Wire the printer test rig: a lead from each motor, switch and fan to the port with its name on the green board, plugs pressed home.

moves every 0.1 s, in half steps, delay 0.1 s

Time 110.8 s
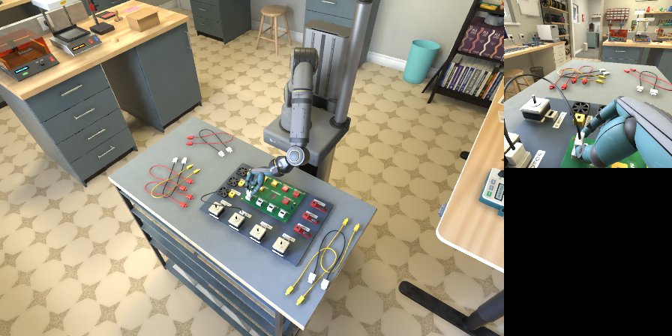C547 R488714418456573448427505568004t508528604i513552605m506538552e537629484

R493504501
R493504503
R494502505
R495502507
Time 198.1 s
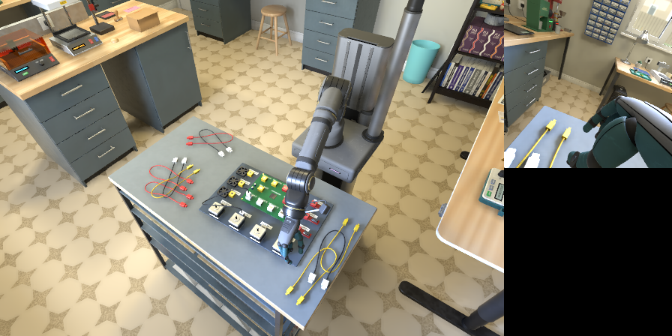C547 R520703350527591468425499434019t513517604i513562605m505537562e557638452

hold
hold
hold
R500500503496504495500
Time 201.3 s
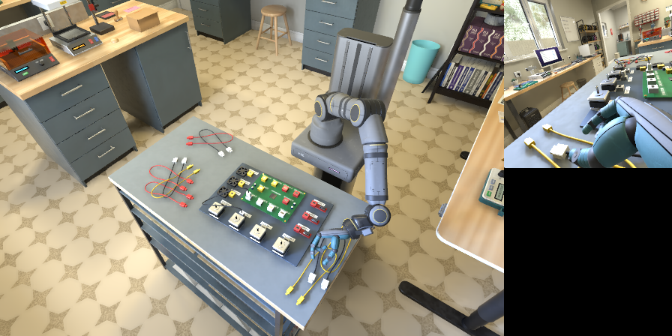C547 R540718354457551425413500550014t512521605i513558605m505537562e583652441

R492504493502500499500
R486508486
R478516479503500497500
R477520478503500497500
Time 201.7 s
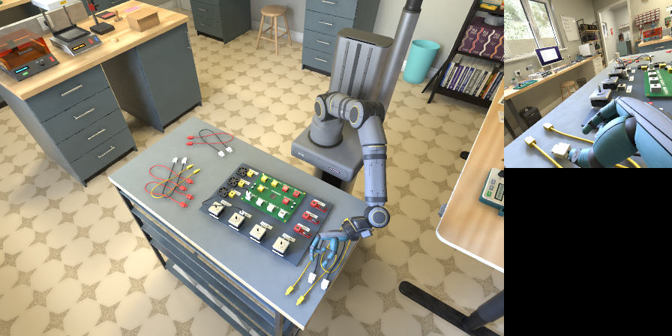C547 R538719352457552426413500550014t512521605i513558605m505537562e582654440

R482524484
R490524490
R495520497
R496516498
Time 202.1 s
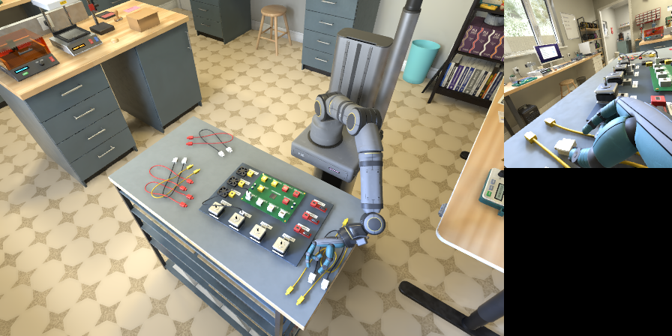C547 R536724350458553427413500550014t512521605i513558605m505537562e580658438

R496508495
R497504493
R497502490
R494502487
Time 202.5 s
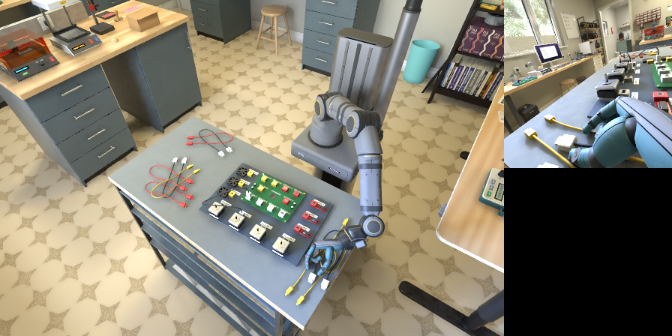C547 R536725349458553427413500550014t513521605i513558605m505537562e580660437

R493502485
R492502484
R491502486
R494502489t500499499
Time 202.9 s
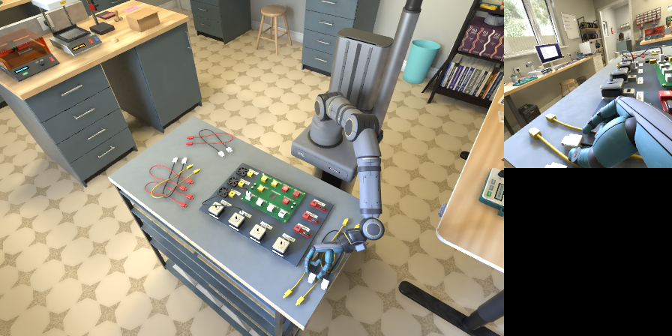C547 R535725346457553427413500550014t513521605i513558605m505537562e579662436

hold
Ri499500501
hold
Rt500504500i500497500
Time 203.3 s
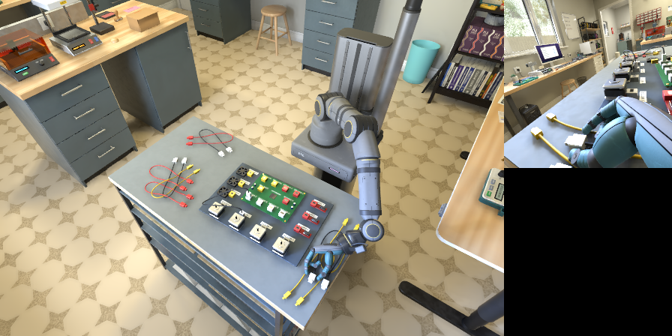C547 R535725345457553427413500550015t513520604i513558605m505537562e579663435

Rt500511498i501490497m500500498
Rt501513497i502488496m500500497
Rt501512497i502488496
Rt500506499i501495499m500500497
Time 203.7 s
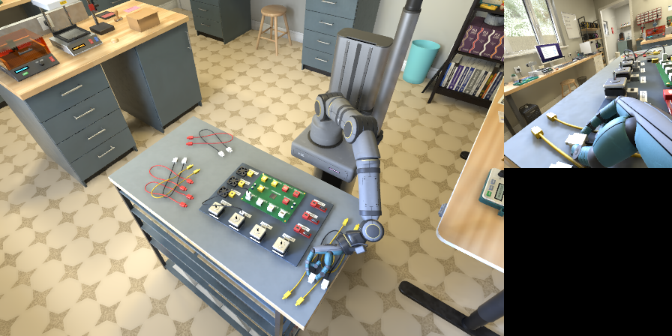C547 R535725345458553427413500550006t514526603i514552604m505537560e579663435

R498492501t500502500i500499500m500500497
R498482501
R503464507t500503500i500497500m500500497
R509450514i500496499
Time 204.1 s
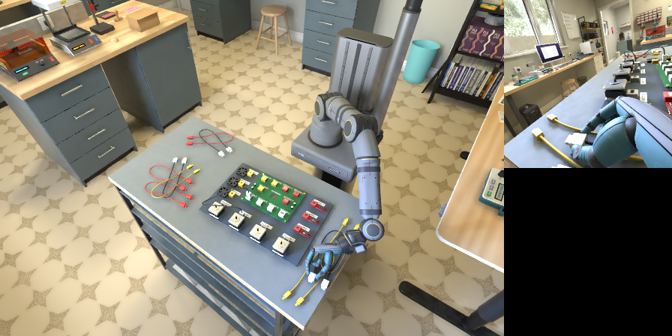C547 R535723345458553427413500550007t513526604i514553605m505537557e579663436

R511446517
R510452515t500505499i500495499m500501499
R506470511
hold
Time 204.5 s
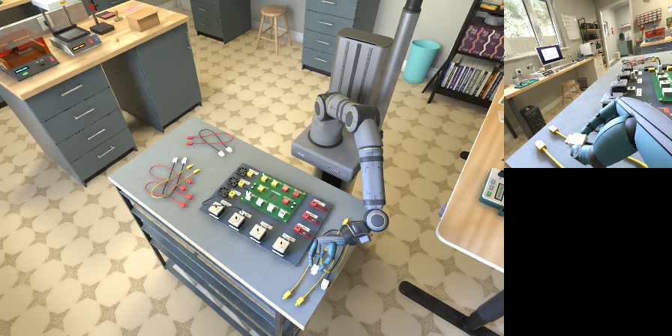C547 R537715348458553426413500550007t513526604i513553605m505537555e579655439

Ri501495499
hold
hold
R505484509499498498500t500508498i501492498m500500499
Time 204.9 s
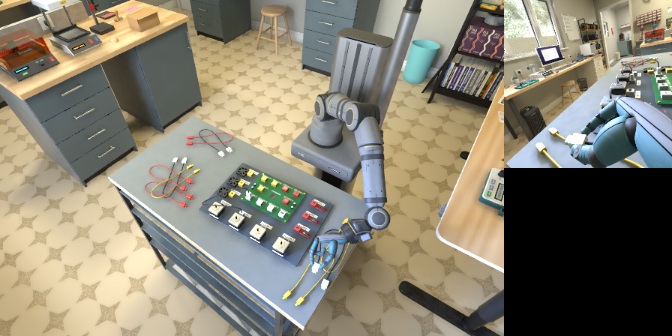C547 R537714348458553427413500550007t513526604i513553605m506538555e579654439

R511466520497494497500
R523436535496490495500m500500498
R529414546497486493500t501510497i501490497
R535398549495482491500
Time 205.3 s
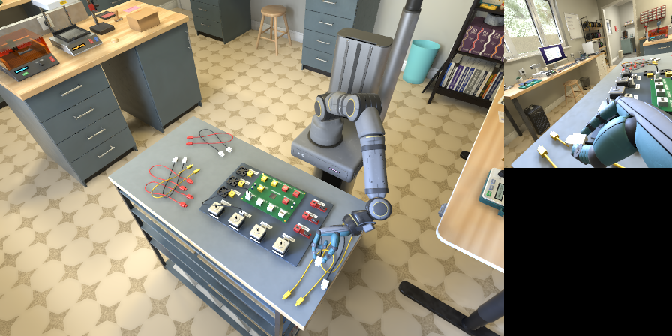C547 R540707352462553424411502546006t513526604i513553605m506538554e580648443

R533390548495482491500t502512497i502489496
R529384539495482491500t501513496i502487495
R523380528497482493500t502515495i503485494
R515376516497482493500t502517494i503483494
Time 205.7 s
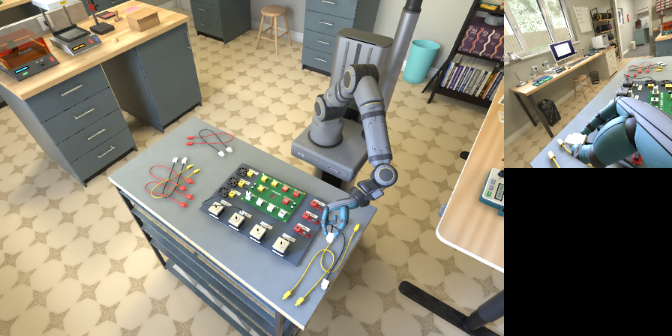C547 R546688359474552419407508536005t513527604i513552605m506538553e578632458

R509374508497482490500t501516495i502486495
R508372504497482490500t501509497i501492497
R505372503497482490500t501508498i500492498
R508372504498482491500
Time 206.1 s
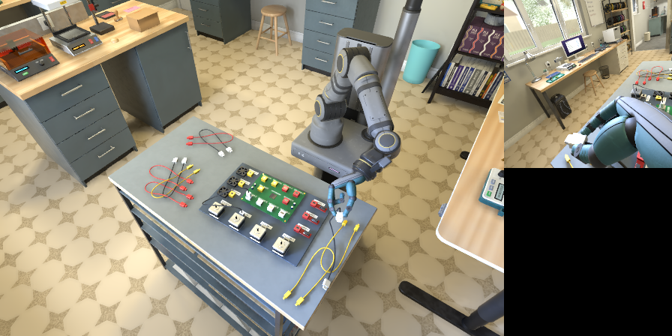C547 R549665361486552415404514525006t513527604i513552605m506538553e574624470

R505372503497482490500
R507374505497480490500
R508376507497480490500t501509498i502490497
R512382518498480491500t501508498i502491497
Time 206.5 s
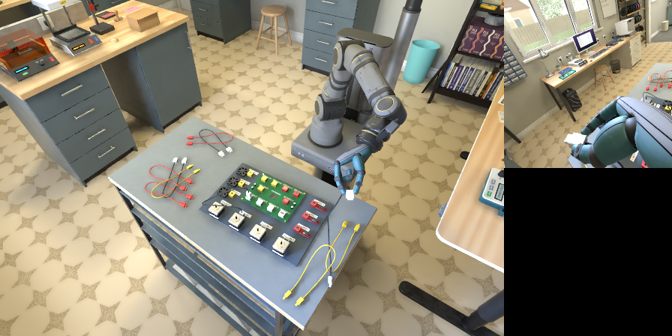C547 R551643361499551414403521513006t513527604i513553605m506537553e571622477

R518392535498482491500t501510497i502489496
R526410561498482491500t501513496i502488496
R534428583500482490500t501509497i501492497
R537440596500482490500
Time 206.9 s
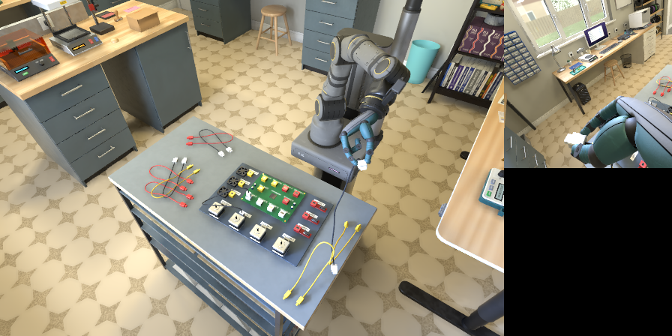C547 R555624368511549414403526502006t513527604i514552605m506537553e570620483

R535446598500482490500t501510497i501490497
R530456581501484492500t501512496i501487496
R522468559502488493500t502514495i502486495e487500547
R512484531t502516495i503484494
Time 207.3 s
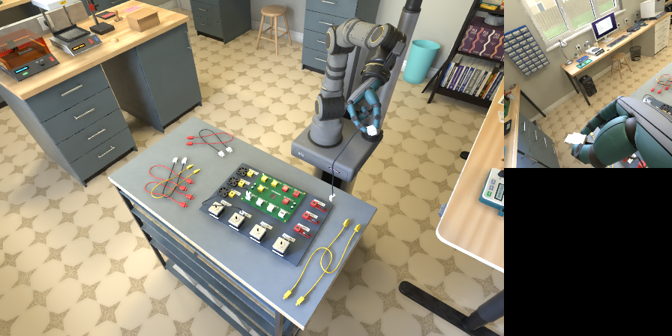C547 R562615385523548415405531492005t513527604i513552605m506537553e569618498

Rt501514496i502486495
Rt501508498i501492497
hold
hold
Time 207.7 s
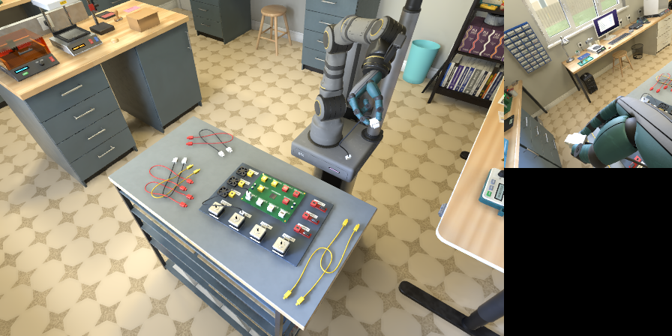C547 R564614387525548416406532491006t513527604i513552605m506537553e567618501

hold
hold
R494498499
hold
